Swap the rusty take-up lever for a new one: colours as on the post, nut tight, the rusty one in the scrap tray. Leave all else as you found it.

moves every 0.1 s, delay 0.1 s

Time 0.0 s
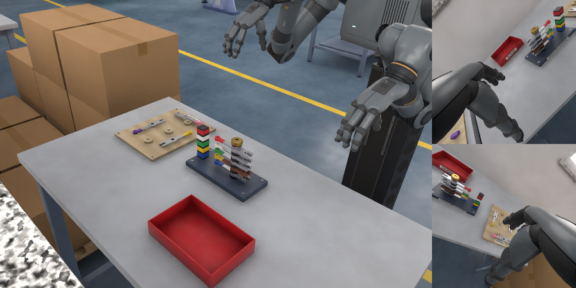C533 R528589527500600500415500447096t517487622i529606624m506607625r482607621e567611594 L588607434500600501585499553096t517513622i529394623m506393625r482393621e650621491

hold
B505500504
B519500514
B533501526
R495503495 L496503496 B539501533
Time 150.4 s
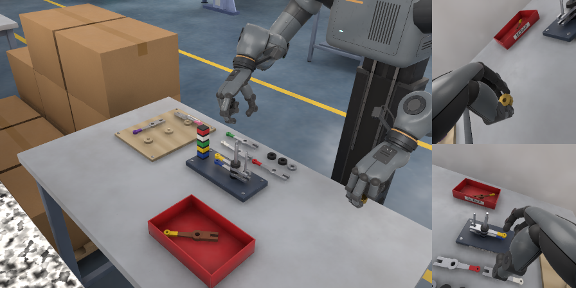C533 R520619471523595477419506442028t517516608i527576609m506544575r487540567e547610574 L586635411500600500582500558021t516473623i525435625m506436624r486458556e679533415

R511521548
R509532540
R507541531
R503544518
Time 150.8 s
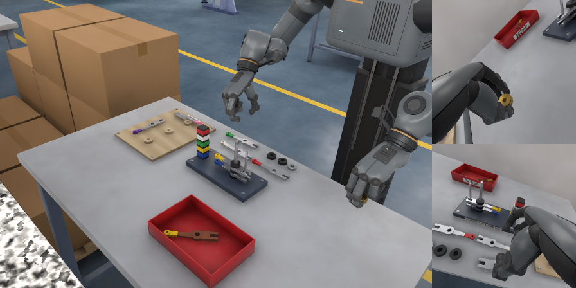C533 R525630489523595478420506441028t517516608i527576609m506544575r487540567e558611595 L586634411500600500582500558021t516473623i525435625m506436624r486458556e679533415

R501543508
R501534502
R501523501
R500510500
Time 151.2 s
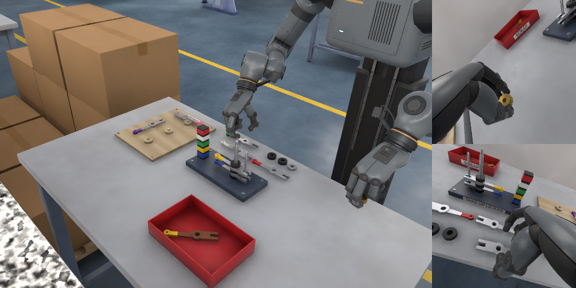C533 R525647493524595478420506441028t517516608i527576609m506544575r487540567e567612602 L586635411500600500582500558021t516473623i525435625m506436624r486458556e679533415

R500503500
hold
hold
R502505500500497500500t500506500i499495500
R503511501500495500500
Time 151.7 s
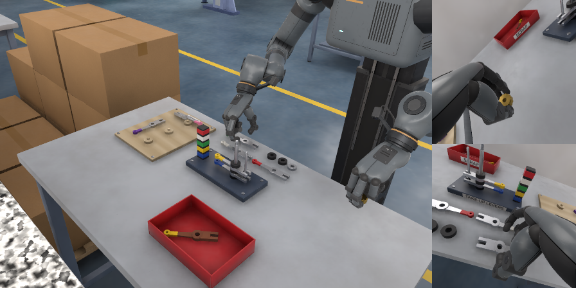C533 R525648493523595478420506441028t517516608i527576609m506544575r487540567e567612602 L586635411500600500582500558021t516473623i525435625m506436624r486458556e679533415

R502513502i499495500 Lm499507498
R501512501i499495500
R501508500i499495500
Rt500502500i499495500
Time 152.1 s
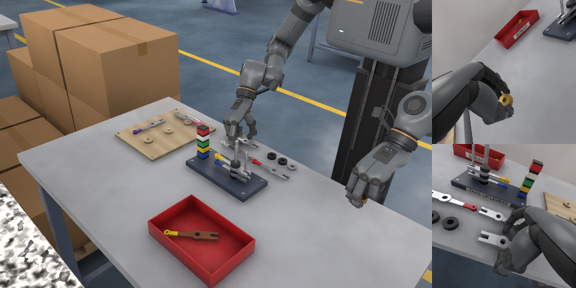C533 R526653493524595479423506437018t517522608i526569609m506544575r487540567e567612603 L586635411500600500582500558021t516473623i525435625m506436625r486458556e679533415

Rt500503500i499495500
Rt500503500i499495500
Rt500504500i500495500
Rt500501500i500499500
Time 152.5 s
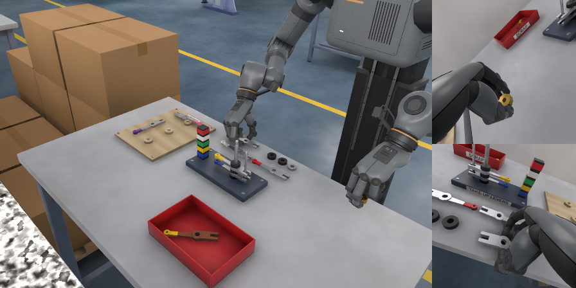C533 R526653493524595479423506437012t517525608i525563609m506544575r487540567e567612603 L586635411500600500582500558021t516473623i525435625m506436625r486458556e679533415

Rt501504499i500496498m500500498r500500498
Rt501508497i500493496m500500497r500500497
Rt501508497i500492496m500500497r500500497
Rt500509497i499490495m500500497r500500497
R499500500i499490496m500500497r500500497
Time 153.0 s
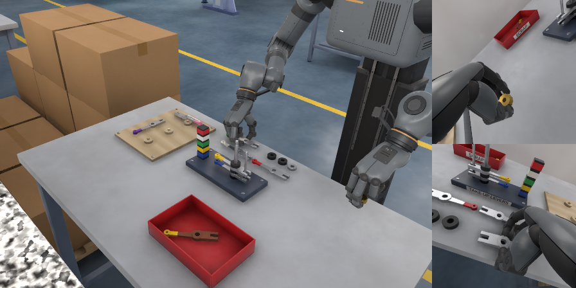C533 R526653493524595479423506437010t517527607i525563608m506544572r487540564e567612603 L586635411500600500582500558021t516473623i525435625m506436625r486458556e679533415

R499498500m500500497r500500497
R499492500t502508497i499489495m500500497r500500497
R500485500t502505498i499492496m500500497r500500497
R500474501t502502499i499494497m500500497
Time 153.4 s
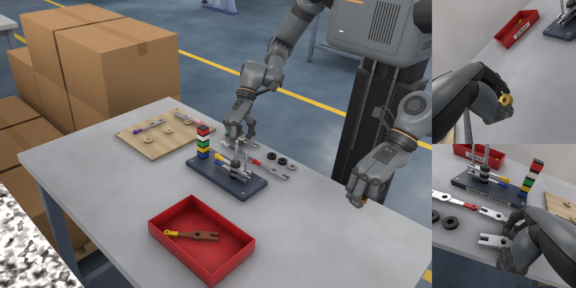C533 R526651493524595479422506437010t516527607i525563609m506544568r487540560e567611603 L586635411500600500582500558021t516473623i525435625m506436625r486458556e679533415

R500465500m500500497r500501498
R500457499t502504499i500493497m500501498
R499452497t501505498i499492496m500501498r500501499e480495494
R498452491t501506498i499491496r500501499
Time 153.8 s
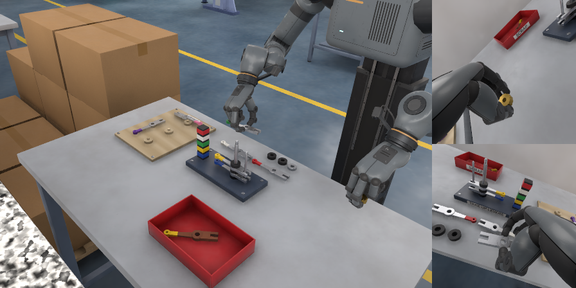C533 R526638493524595479422506437010t517527608i525563609m506544564r487541558e563610602 L586634411500600500582500558021t516473623i525435625m506436625r486458556e679533415

R496456482t501507497i499490495r500501499
R494467469500501499500t502508497i499489495r500501499 Lt503484496i500509497m499508496
R492479459500502499500
R491490453500503500500
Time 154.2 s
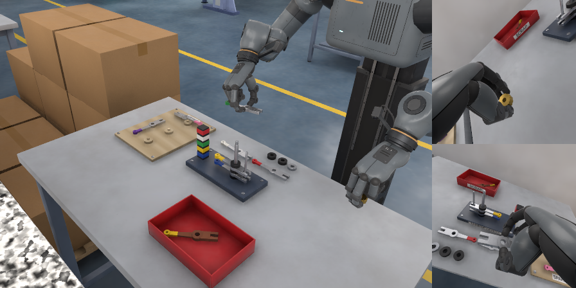C533 R524618483525595479422506438010t516527608i525563609m506545563r486542556e549610586 L586634411500600500582500558021t517473623i525435625m506436624r486458556e679534415

R490496451500503500500
R491500451500503500500
R491501452
R491501456499502501500
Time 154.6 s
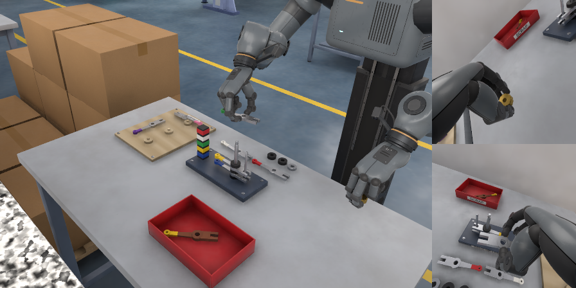C533 R520617464524595479419507441010t516527608i525563609m506545563r486543556e544608571 L586635411500600500582500558021t517474623i525435625m506437624r486458556e679533415

R492500462499502501500
R495501472499502501500 Lt501484496i500508498m499506498
R496501482
R498501492500501500500
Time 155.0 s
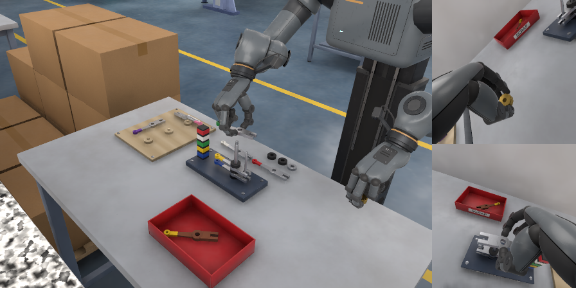C533 R517617447523595478418507443010t516527608i525563609m506545563r486543556e541605554 L586635410500600500582500558021t517474623i525435625m506436624r486458556e679534415

hold
hold
hold
R499500501499502500500
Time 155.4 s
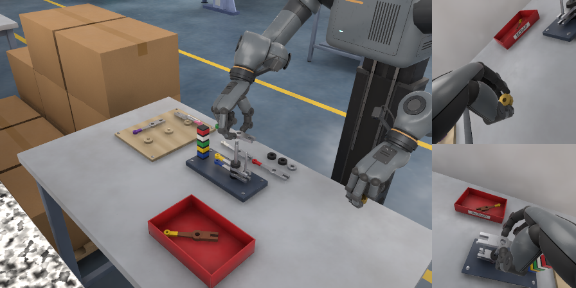C533 R516617446523595478417507444010t516527608i525563609m506545563r486543556e541604554 L586635411500600500582500558021t517473623i525435625m506436625r486458556e679534415

R498502501499505500500
R497503501500507500500
R498505501500505500500
R499505500
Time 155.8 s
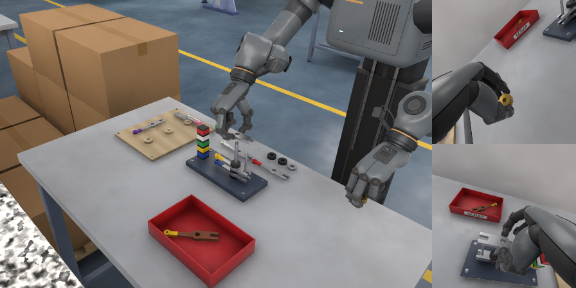C533 R515618446521595475414506450010t516527608i525563609m506545563r486543556e542605554 L586635411500600500582500558021t517473623i525435625m506436625r486458556e679534415

R499505500
R499505500
R500506501
R500505501
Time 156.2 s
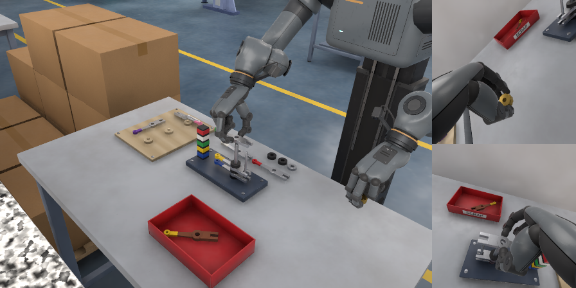C533 R515620446521594475413506451010t516527608i525563609m506545563r486543556e543606554 L586635411500600500582500558021t517473623i525435625m506436625r486458556e679534415

R500505500
R500505500
R500506500
R500506500
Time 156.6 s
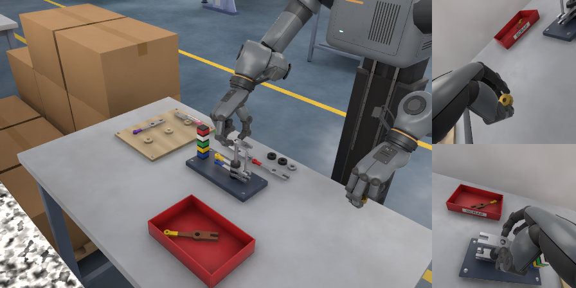C533 R515623446521594475413506451010t516527608i525563609m506545563r486543556e544606555 L586635411500600500582500558021t517473623i525435625m506436625r486458556e679534415

R501505501
R500504501
R500505500e498499501
R500505500
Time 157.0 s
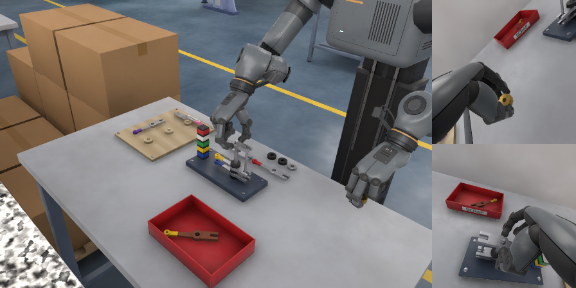C533 R515625446521595475413506451010t516527608i525563609m506545563r486543556e544607555 L586635411500600500582500558021t517473623i525435625m506436625r486458556e679534415

R500504500
R500504501t503508497i499489494
R500504501
R499504500
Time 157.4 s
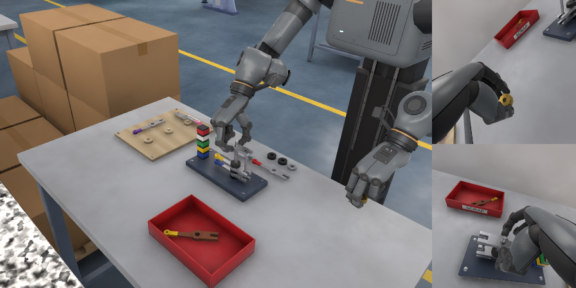C533 R515627446521594475413506451010t517527608i525563609m506545563r486543556e544607556 L586635411500600500582500558021t517473623i525435625m506436625r486458556e679534415

R499503500
hold
hold
R500504500501501500500
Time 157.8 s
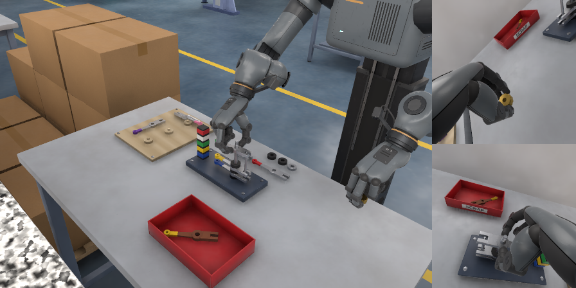C533 R515628446521594475413506450010t517527608i525563609m506545563r486543556e544607556 L586635411500600500582500558021t517473623i525435625m506436625r486458556e679534415

R500509500
R500514500
R500517500
R500515501
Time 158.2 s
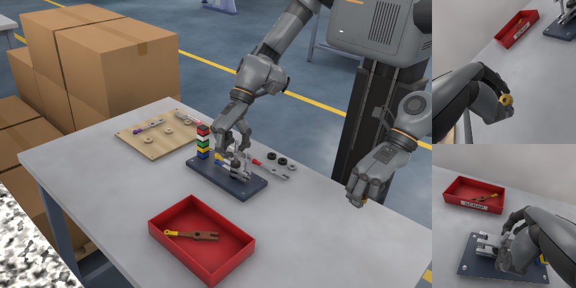C533 R515632446521595476413507451010t517527608i525563609m506545563r486543556e545608556 L586635411500600500582500558021t517473623i525435625m506436625r486458556e679534415

R500511501
R500506500
hold
hold
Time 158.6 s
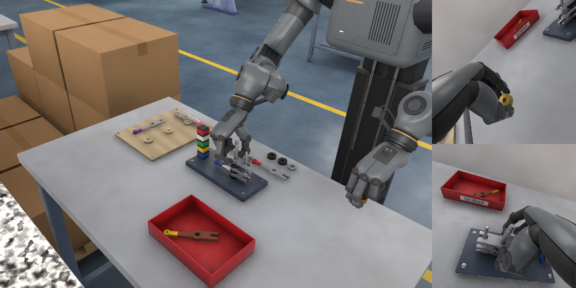C533 R515636446521595476413507451010t517527608i525563609m506545563r486543556e546609557 L586635411500600500582500558021t517473623i525435625m506436625r486458556e679534415

R500501500500499500500t502507498i499492496
R500502500t501502499i500497499
R500502500t500499500i500501500
R500500501t500498500i500501500
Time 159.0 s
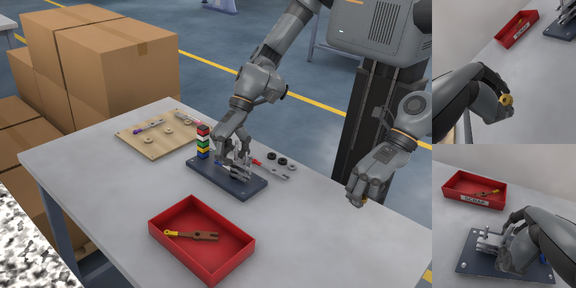C533 R515637446521595476413507450011t517527608i525563610m506545563r486543556e546609557 L586635411500600500582500558021t517473623i525435625m506436625r486458556e679534415

R500494501t500498500i500502500
R499486500t500497500i500502500
R499476500t500495500i501507500m500500502r500499502
R500469500t500490501i501511499m500500506r500499505
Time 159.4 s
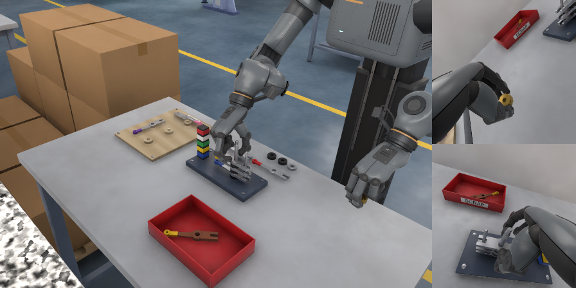C533 R515633446521595476413507451015t517524608i526566610m506545563r486543556e546608557 L586635411500600500582500558021t517473623i525435625m506436625r486458556e679534415

R501466500t500493500m500498507r500498507e490491494
R502466501m500499507r500498506
R508472508500499500500i500502500m500500505r500499505
R517480516500498500500m500501504
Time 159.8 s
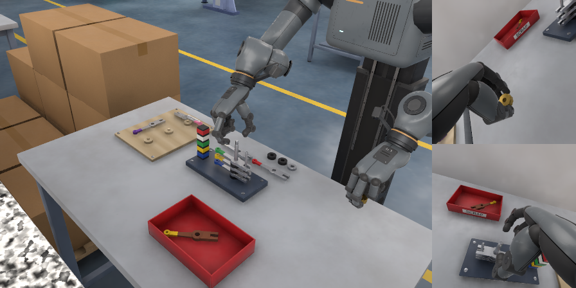C533 R516619447521595476413507451028t517516608i527576609m506543572r487540564e542605555 L586635411500600500582500558021t517473623i525435625m506436625r486458556e679533415

R526494526500498500500r500500502
R532506532500498500500
R534512534500497500500
R534514533500497499500
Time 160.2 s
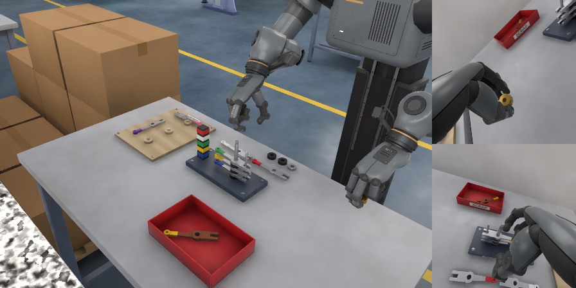C533 R528617458521595476415506448028t517516608i527576609m506544574r487540566e546609563 L586635411500600500582500558021t517473623i525435625m506436625r486458556e679533415

R533520531500497499500e517509537
R530527528501497500500
R523535522
R516541515
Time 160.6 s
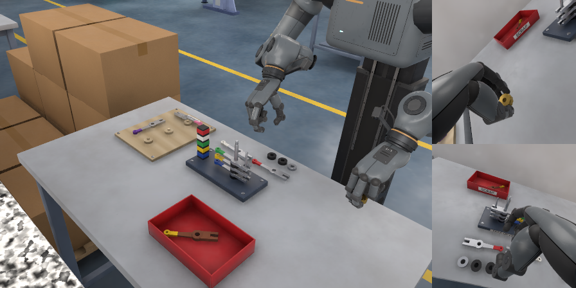C533 R541627471522595477417506444028t517516608i527576609m506544575r487540566e554614579 L586635411500600500582500558021t517473623i525435625m506436625r486458556e679534415

R510543509500500499500
R504538504
R501528501
R500518500
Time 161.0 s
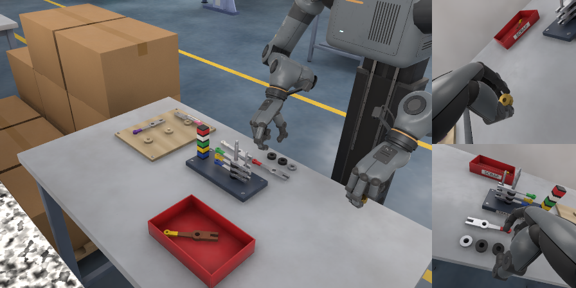C533 R544644474523595477417507444028t517516608i527576609m506544575r487540566e561615587 L586635411500600500582500558021t517473623i525435625m506436625r486458556e679533415

R500510500
R500503500
hold
hold
R501505500t501503499i500497500 Lt500484496m499507498
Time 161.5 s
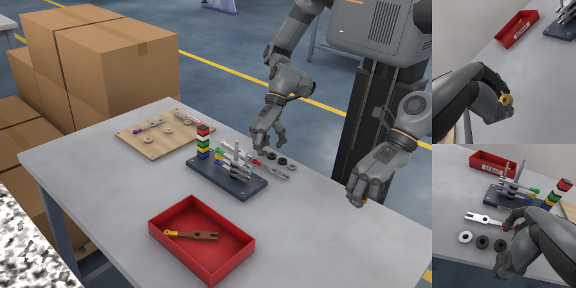C533 R544648474523595477417507444028t517516608i527576609m506544575r487540566e562616588 L586635411500600500582500558021t517473623i525435625m506436625r486458556e679533415

R501511500t500505499i499495500
R501514501t500505500
R500512501t500504500i500495500
R500507500i499495500e498499502
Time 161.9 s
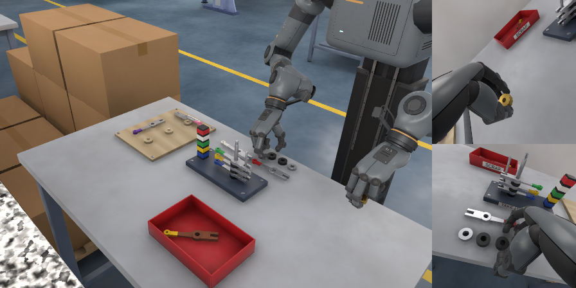C533 R545652474523595477417507444021t517520608i526572609m506544575r487540566e563616589 L586635411500600500582500558021t515473623i525435625m506435625r486458556e679534415

Rt500502500i500495500
Rt500502500i500495500
Rt500503500i500496500 Lt503485496m499508497
Rt500503500i500496500
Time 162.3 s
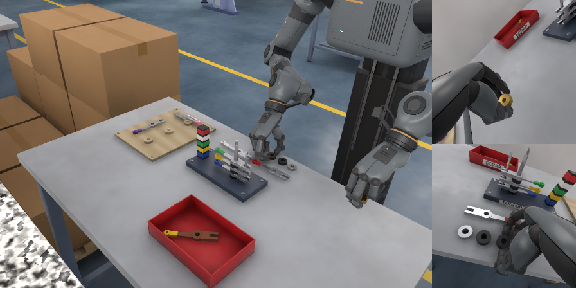C533 R544653474523595477417506444016t517523608i526566608m506544575r487540566e563616589 L586635411500600500582500558021t515473623i525435625m506435625r486458556e679534415

Rt500504500i500496500
Rt500501499i500499499
Rt500505499i500496498m500500498r500501498
Rt501508497i500492496m500500497r500500497
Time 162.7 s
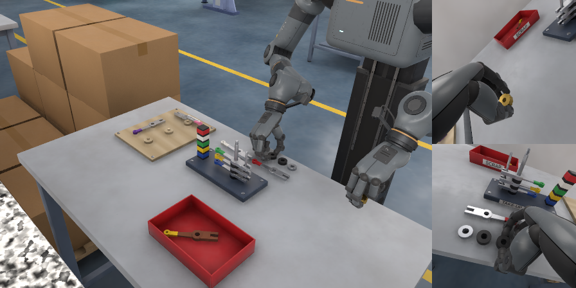C533 R545653474523595477417507444013t518525607i525564608m506544574r487540566e563616589 L586635411500600500582500558021t516473623i525435625m506436625r486458556e679534415

Rm500500497r500500497
R500500500t501509497i499490496m500500497r500500497
R500497500m500500497r500500497
R500491500m500500497r500500497
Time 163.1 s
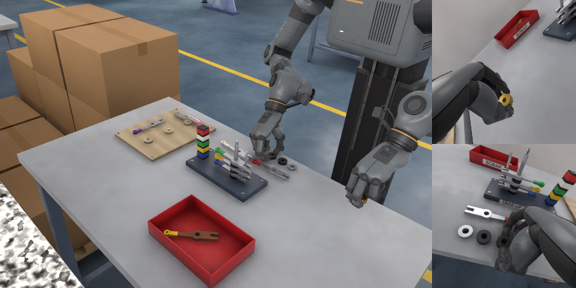C533 R545653474523595477417507444011t518527607i526564608m506544571r487540563e563616589 L586635411500600500582500558021t516473623i525435625m506436625r486458556e679534415

R500484500t501505498i500492496m500500497r500500497
R500473500t501502499i500494498m500500497
R499464500m500500497r500501498
R499455499m500500497
